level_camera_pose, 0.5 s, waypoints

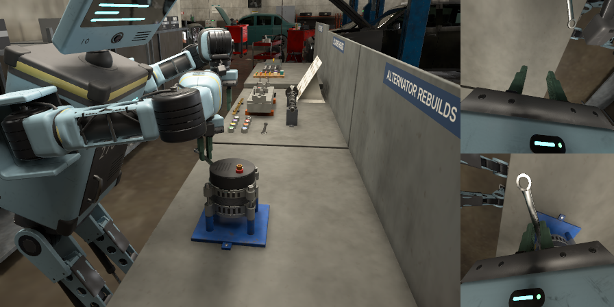R -85 398 953, 0 100 -1, 91 1 42, 12. L -37 285 1113, 0 100 0, -99 0 13, 40. Base. Camera 1397, -1 38 92, 100 2 0
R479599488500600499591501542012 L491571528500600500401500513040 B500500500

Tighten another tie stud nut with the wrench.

R487599490500600500600500504000
